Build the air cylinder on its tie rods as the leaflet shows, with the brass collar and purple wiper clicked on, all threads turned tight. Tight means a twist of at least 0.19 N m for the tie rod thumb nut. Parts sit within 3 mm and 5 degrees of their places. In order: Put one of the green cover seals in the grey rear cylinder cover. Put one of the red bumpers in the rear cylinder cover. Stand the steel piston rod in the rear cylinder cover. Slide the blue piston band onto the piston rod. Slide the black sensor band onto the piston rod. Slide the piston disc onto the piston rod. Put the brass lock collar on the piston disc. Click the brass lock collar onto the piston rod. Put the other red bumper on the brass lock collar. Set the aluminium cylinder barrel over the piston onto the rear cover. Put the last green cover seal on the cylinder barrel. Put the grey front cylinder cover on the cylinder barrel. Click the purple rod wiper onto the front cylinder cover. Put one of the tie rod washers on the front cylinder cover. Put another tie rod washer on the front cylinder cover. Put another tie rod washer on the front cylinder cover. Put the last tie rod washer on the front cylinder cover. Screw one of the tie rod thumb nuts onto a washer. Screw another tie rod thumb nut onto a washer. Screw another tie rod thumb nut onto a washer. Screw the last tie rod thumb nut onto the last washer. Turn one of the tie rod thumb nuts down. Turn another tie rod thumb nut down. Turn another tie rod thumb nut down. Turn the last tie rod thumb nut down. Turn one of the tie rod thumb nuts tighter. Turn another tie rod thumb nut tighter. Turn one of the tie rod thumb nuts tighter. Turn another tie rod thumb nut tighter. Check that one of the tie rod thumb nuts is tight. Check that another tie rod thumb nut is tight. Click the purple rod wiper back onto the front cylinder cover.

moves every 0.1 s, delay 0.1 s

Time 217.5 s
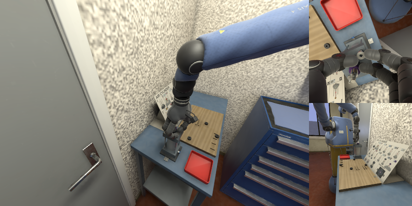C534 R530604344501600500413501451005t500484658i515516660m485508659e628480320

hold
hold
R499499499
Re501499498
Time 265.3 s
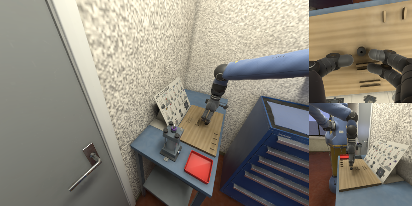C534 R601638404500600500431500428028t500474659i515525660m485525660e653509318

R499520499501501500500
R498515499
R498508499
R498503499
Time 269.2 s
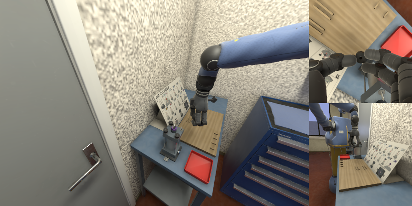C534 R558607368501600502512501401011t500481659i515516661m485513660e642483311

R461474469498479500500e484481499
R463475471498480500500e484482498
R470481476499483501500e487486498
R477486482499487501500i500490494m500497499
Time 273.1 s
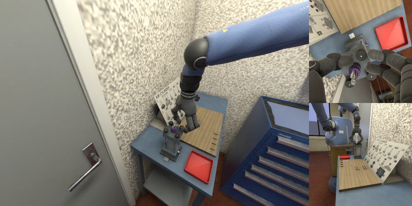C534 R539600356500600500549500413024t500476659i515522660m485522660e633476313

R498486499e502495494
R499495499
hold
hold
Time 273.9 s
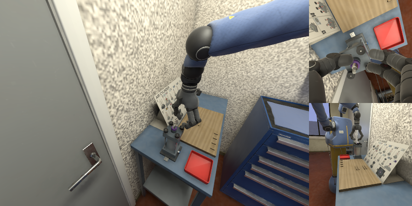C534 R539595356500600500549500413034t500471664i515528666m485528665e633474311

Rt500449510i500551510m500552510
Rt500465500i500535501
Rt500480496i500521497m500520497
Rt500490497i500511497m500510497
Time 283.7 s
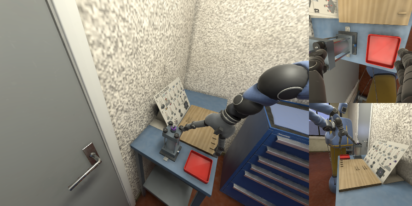C534 R557610340470593520578536450152t500413679i515591678m485591678e677501279

R488502514t500494497
R494501518t500494497
R500502515t500498499
R501500508
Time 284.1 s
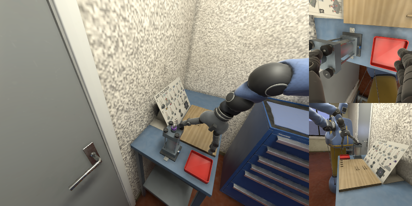C534 R555610345470593519579536451152t500405675i515591678m485591678e675500283

R500499501t500503501
Rt500504502
Rt500505502
R500499501t500506503
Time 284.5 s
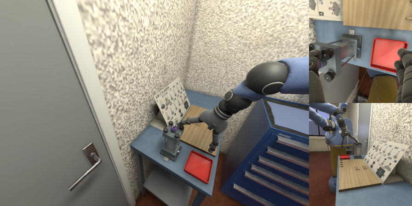C534 R555610346471594519579535450152t500404675i515591678m485591678e674499284

R505500504t500507503
R510500506t500507503
R513500503t500508503
R513498499
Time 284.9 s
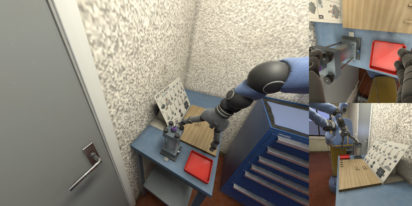C534 R558610348470594519579535450152t500405675i515591678m485591678e675500283

R509491496t500508503
R501486492t500506503e502493489
R488488483t500500501e497489496
R482494479t500496499
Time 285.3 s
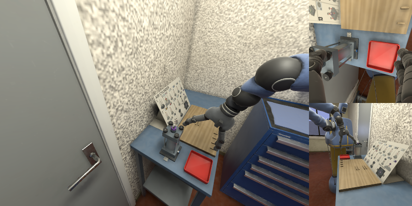C534 R561607346471594519579535449152t500413678i515591678m485591678e677500278

R487498486t500496498
hold
hold
R499502499
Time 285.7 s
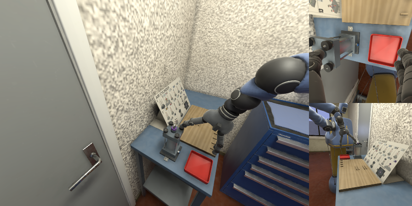C534 R557606341471594519579534449152t500408677i515591678m485591678e675498279

R498506499
R498508500
R498507501
R496504504
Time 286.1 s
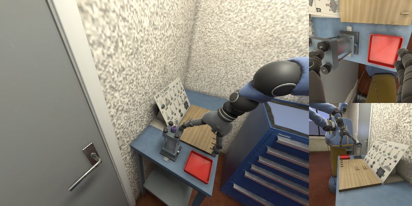C534 R557610341471594519579534449152t500408676i515591678m485591678e675499281

R493502507
R494501511
R498500513e496499506
R504500512t500502501e498500501
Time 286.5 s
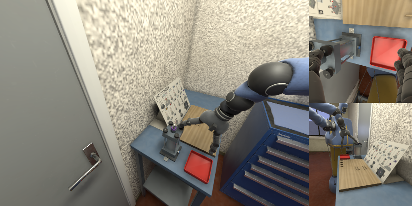C534 R555610345470594519579535450152t500407676i515591678m485591678e674500283

R508500510
R512500504t500503502
R514499498
R512499492t500504502
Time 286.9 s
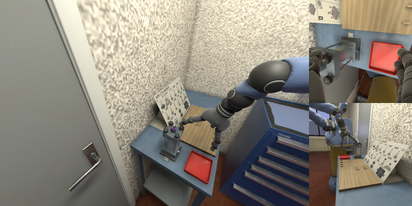C534 R561610348470594519579535450152t500406676i515591678m485591678e677501280

R508499488t500504502
R502499485
R497499485
R492500487t500501500
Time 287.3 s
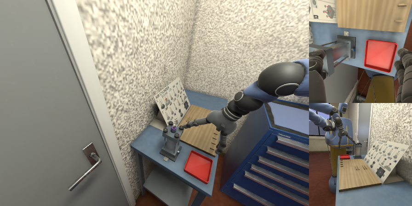C534 R562610343471594519579535449152t500410678i515591678m485591678e679503276

R487500490t500500499e496495504
R484500495t500499499
R483500501t500497498
R485501507t500495498
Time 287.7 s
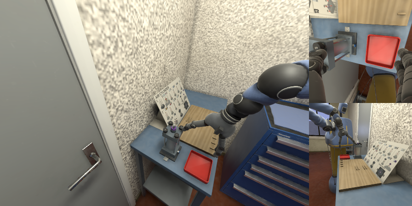C534 R558610340470593520579536449152t500413679i515591678m485591678e677501278

R488501512t500493497
R494501516t500493497
R499501516t500497499
R504500512
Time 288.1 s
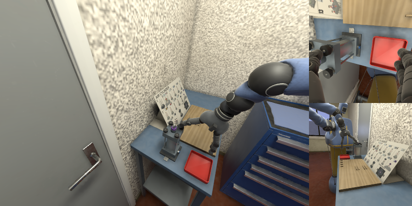C534 R556610346470594519579535450152t500405675i515591678m485591678e674500283

R508499509t500501501
R512499504t500503502e506503490
R513499498t500503502
R512499492t500504502
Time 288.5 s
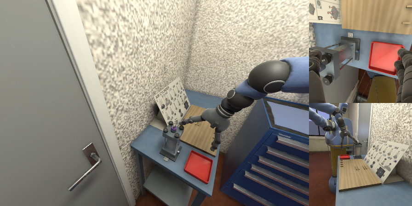C534 R560610348471594519579535450152t500404675i515591678m485591678e675500282

R509499488t500504502
R503499486t500504502
R497500485t500504501
R491500487t500503501
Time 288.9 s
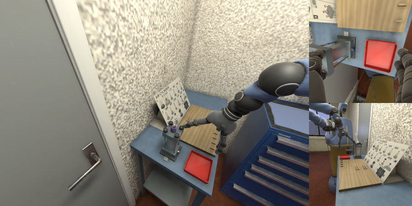C534 R562610343471594519579535449152t500409677i515591678m485591678e679502276

R487500489
R484500495e492493511
R483500501t500498499
R485501508t500496498
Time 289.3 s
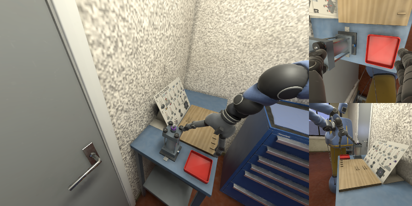C534 R558610340470593520578536449152t500413679i515591678m485591678e677501277

R488502513t500494497
R493502516t500493497
R499502516t500496499
R505500513t500499500
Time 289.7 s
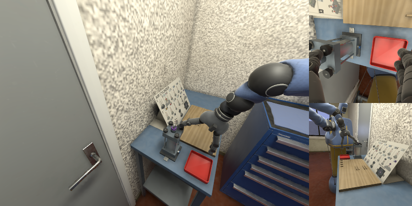C534 R555611346470593519579536450152t500404675i515591678m485591678e674500283

R509499509t500502501
R511499503t500504502
R513499498t500504502e508504487
R512499493t500504502e509503484
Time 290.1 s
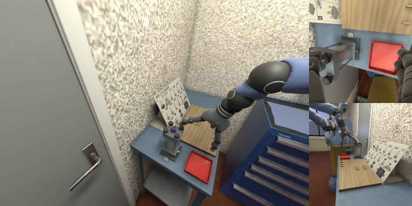C534 R560611348471594519579535450152t500404675i515591678m485591678e676501280

R509499488t500505502
R502499485t500504502
R498498485t500504502
R495492490
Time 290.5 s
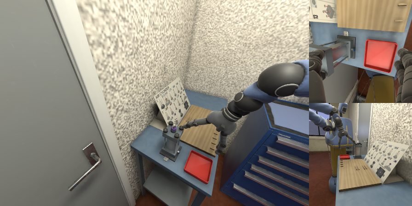C534 R563610343471594519579535449152t500409677i515591678m485591678e679502276

R493486493t500501500
R487487497t500499499
R482493499t500498499
R485497500
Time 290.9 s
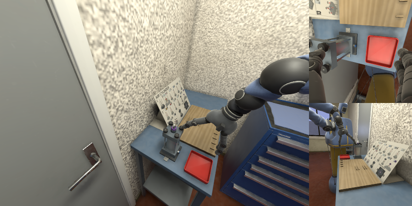C534 R558606341471594519579534449152t500409677i515591678m485591678e676498278

Re498498501
hold
hold
R499503499
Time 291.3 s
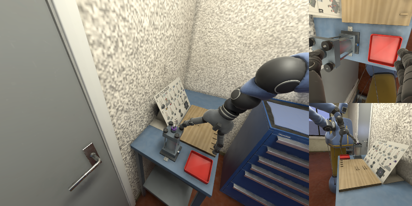C534 R557606341471594519579534449152t500408677i515591678m485591678e675497279

R498507500
R498509500
R498508500
R496504503
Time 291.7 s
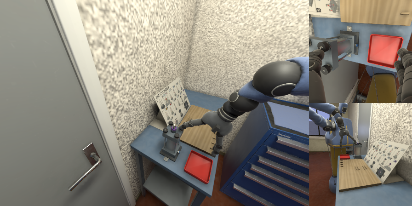C534 R557610341471594519579535449152t500407676i515591678m485591678e675499280

R493501506
R494501511
R498500513499500499500
R504500512e500501501
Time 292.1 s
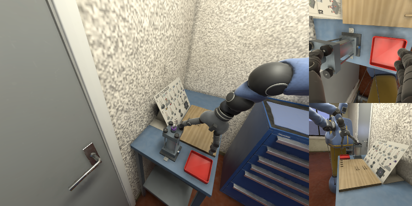C534 R556610345470594519579535450152t500406676i515591678m485591678e674500284

R508500510t500503501e503502496
R512500504e506504491
R513500498
R512499492t500504502
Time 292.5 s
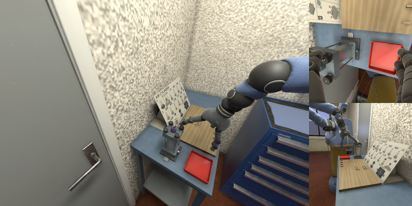C534 R560610348470594518579535449152t500406676i515591678m485591678e676501280

R508499488t500504502
R503499486
R497500485t500503501
R492499487t500501500
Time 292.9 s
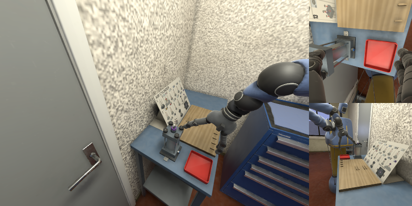C534 R563610343471594519579535449152t500410678i515591678m485591678e679502276

R487499489
R484500495e493494510
R483500501t500497499e491493513
R485501507
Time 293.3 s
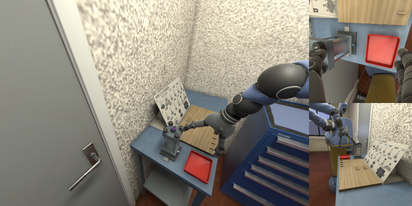C534 R558610340470594519579535449152t500413678i515591678m485591678e677501278

R488501512t500494498
R494501516t500493498
R500501516t500497499
R505500512
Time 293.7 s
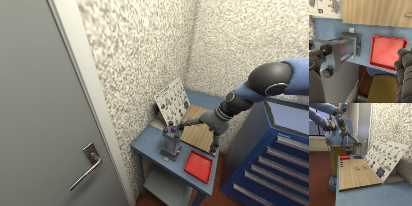C534 R556610345470594518579535450152t500404675i515591678m485591678e674499283

R509499509t500502501
R511499504t500503501
R513500499t500504501e509505487
R512500493t500504501e510504484
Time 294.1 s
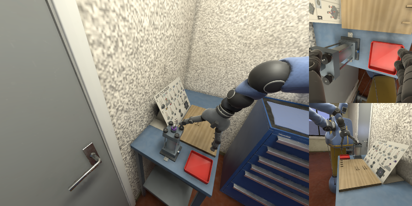C534 R560611348471594518579535449152t500405675i515591678m485591678e676501280

R508499488t500504502
R502499485t500503502
R497499484t500503502
R492499487
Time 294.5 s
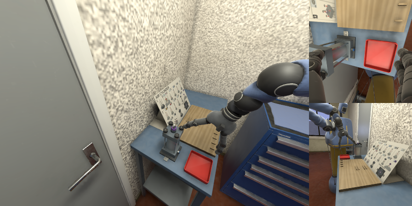C534 R563611343471594519579535449152t500408677i515591678m485591678e678502276

R487500490
R484500496
R483501501t500499499
R485501507
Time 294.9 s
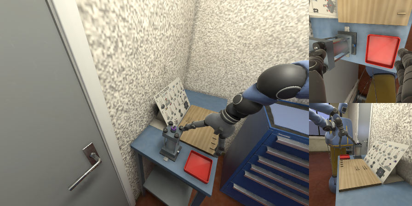C534 R558610340470594519579535449152t500412679i515591678m485591678e677501278

R488500511t500496498e490494514
R493494512t500496498e491491508
R497487507t500498499e495490500
R502487497
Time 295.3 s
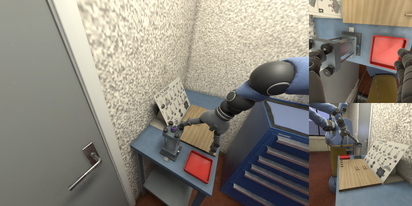C534 R555609344470594518579535450152t500408676i515591678m485591678e674498282

R505492489t500500501
R504496490
R501498496
Rt500501500
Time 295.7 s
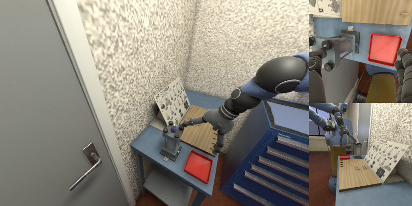C534 R557606341471594518579534449152t500408677i515591678m485591678e675497279

hold
hold
hold
R499503498
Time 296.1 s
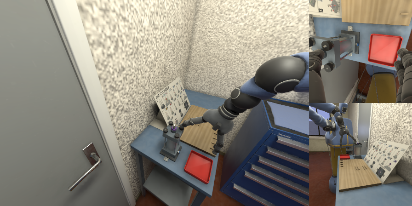C534 R557606341471594518579534449152t500408677i515591678m485591678e675497279

R499508499
R498510500
R497508500
R495504503
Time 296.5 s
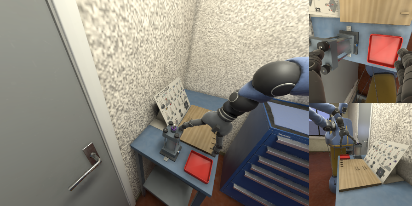C534 R557610341471594518579534449152t500408677i515591678m485591678e675499280

R492502507
R494501511
R498501513e496499506
R504500512t500502501
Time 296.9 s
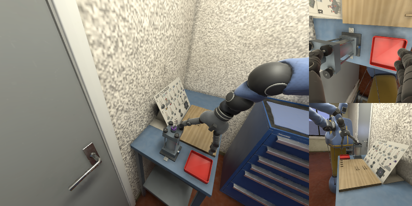C534 R555610345470594519579535450152t500406676i515591678m485591678e674499284

R508500510
R512500504t500504502
R514500498
R512499492t500505502
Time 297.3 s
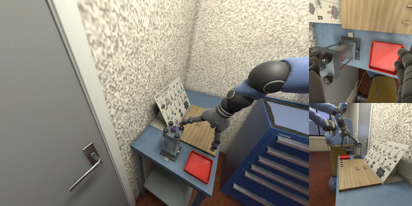C534 R560610348470594518579535449152t500406676i515591678m485591678e676501280

R508499488t500505502
R502499485
R497500485e503499493
R492500487
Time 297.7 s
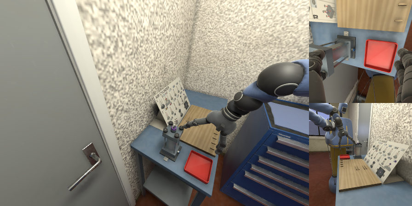C534 R563610343471594519579535449152t500410677i515591678m485591678e679502276

R487500490
R484500495t500499500
R482500501t500497499
R484501507
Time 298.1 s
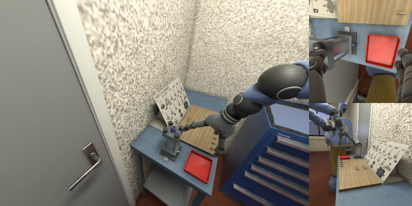C534 R557610340470593519579536449152t500414679i515591678m485591678e676500279

R487501512t500494497
R494502516t500493497
R500502517
R505500513e499499501
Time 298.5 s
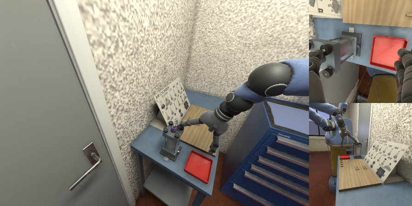C534 R555611345470594519579535450152t500404675i515591678m485591678e674500284

R508498509
R507491504t500503501
R504485499t500504502
R498486486
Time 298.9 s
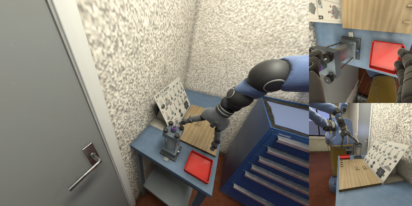C534 R558608348471594518579535450152t500407676i515591678m485591678e675498281

R493493475
R493497480e503498493
hold
hold
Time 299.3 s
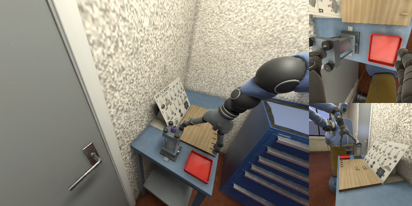C534 R557606341471594519579534449152t500408677i515591678m485591678e675497279

R499500500
hold
hold
R498498498
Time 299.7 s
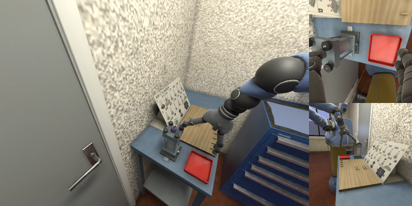C534 R557606341471594518579534449152t500408677i515591678m485591678e675497279

hold
R498499499
hold
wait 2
R498503499
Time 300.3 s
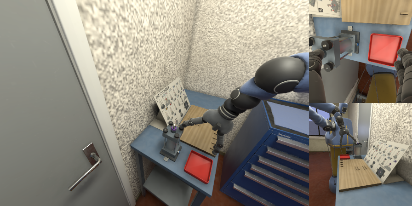C534 R557606341471594518579534449152t500408677i515591678m485591678e675497279

R498507500
R499509500
R498508500
R495505503
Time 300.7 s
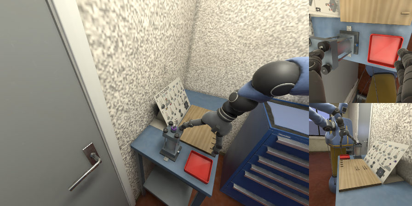C534 R556610341471594518579534449152t500407677i515591678m485591678e675499281

R492502507
R494501511
R498501513500500499500
R504500512t500502501e500501500
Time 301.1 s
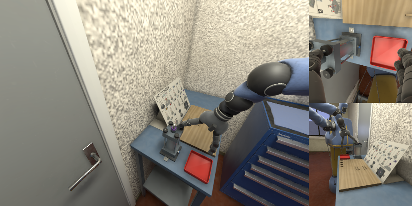C534 R555610345470594519579535450152t500406676i515591678m485591678e674499284

R509500510t500503501e503501495
R512500504t500504501
R513500498
R512499492t500505502
